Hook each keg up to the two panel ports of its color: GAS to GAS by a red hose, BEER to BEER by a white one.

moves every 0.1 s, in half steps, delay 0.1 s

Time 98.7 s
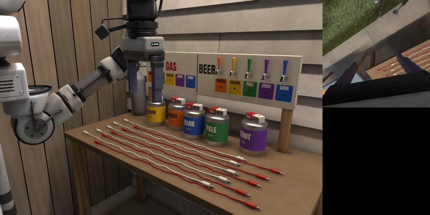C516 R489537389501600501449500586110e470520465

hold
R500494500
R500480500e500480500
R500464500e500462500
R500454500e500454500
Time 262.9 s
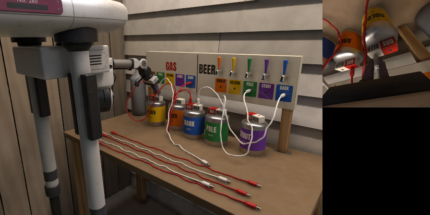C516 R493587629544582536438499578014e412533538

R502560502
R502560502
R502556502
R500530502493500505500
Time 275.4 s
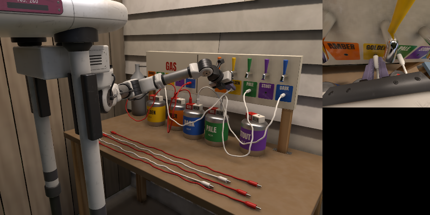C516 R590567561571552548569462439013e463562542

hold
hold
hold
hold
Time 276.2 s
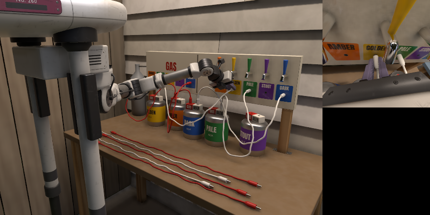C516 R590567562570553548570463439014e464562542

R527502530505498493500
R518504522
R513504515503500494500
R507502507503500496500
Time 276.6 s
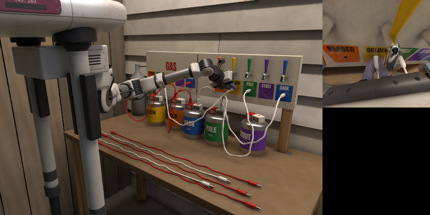C516 R591567563570552548570463439013e464562542

R500502500502500498500
R497502495500500500500
hold
hold
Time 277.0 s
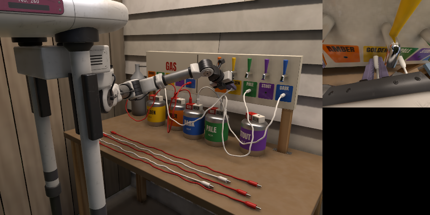C516 R591567563571551548569462438013e464562542

R497502495500500500515
hold
hold
hold
hold
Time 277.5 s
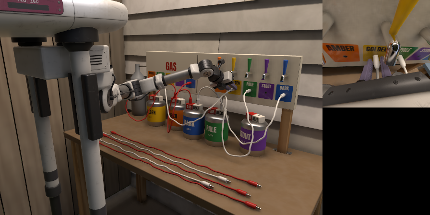C516 R591567562571551548569462438028e463563542

hold
R496498499
R480484488500500502500
R458470476497500504500e472476509
R426464461488502510500
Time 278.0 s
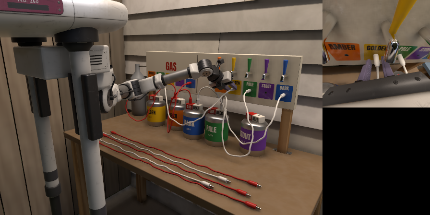C516 R589566561571552548569463438028e462562542

R397472454478504520500
R377490452467506532500
R369506452458506539500
R364516456454500540500
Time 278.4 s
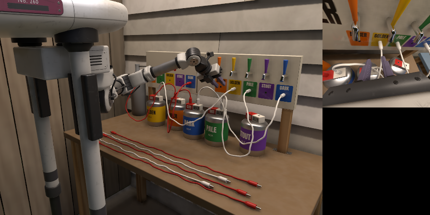C516 R569561553564567539573464442028e450556545

R361520461456492536500
R361526471463480532500
R361532483472468529500e416482494
R363538494479454524500e401470487
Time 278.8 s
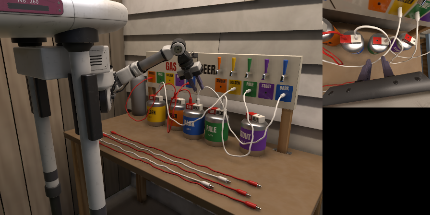C516 R540565545543589519584468456028e436554545

R363542502486444522500e392448477
R364548510490436520500e393458471
R365550515494430519500e399446462
R368554519499428518500e408458460
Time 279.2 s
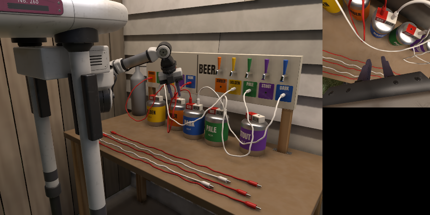C516 R512573545521596520598479495028e415546541

R371556524503430519500e419452456
R374560531506436520500e433448455
R377564535510440522500e446462461
R382568541515448525500e464488475
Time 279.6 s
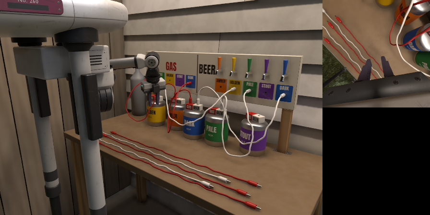C516 R485586550497596526590491543028e397536532

R389570548521458528500
R395572559530468534500
R402574567535476539500
R411576571537484542500
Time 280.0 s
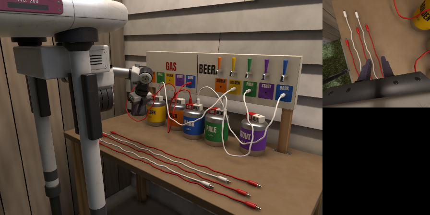C516 R461600560469588535572498569028e391534528

R419574570537488542500
R429570562532492537500
R443566552523494529500
R460562537515498519500
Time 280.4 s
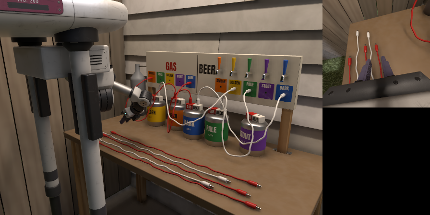C516 R443616573442565549565499576028e398538532

R475556526508500510500
R485544515
R492532511
R497518506
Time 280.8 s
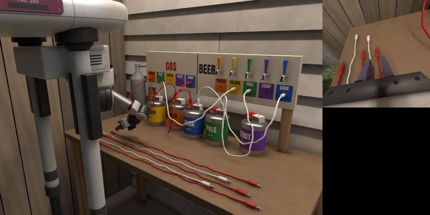C516 R436628579436556553563500577028e400545535

hold
hold
hold
R500500500500500502500
hold
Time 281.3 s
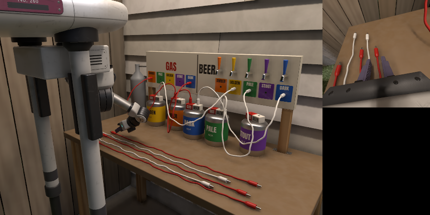C516 R436630580436556553564500577028e401546535

hold
R483508515
R464516530500502500500
R457520534
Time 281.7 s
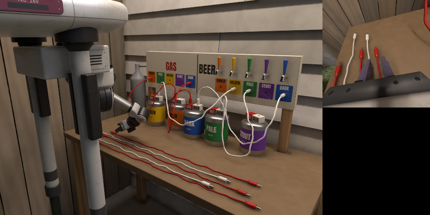C516 R435630581436556553564500577028e401546535

R463520532500502500500
R473524523
R481526517500502500500
R490516508
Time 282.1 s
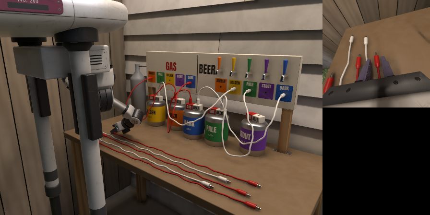C516 R427635587436556553564500577028e397547533

hold
hold
R500504502500500500472
hold
hold
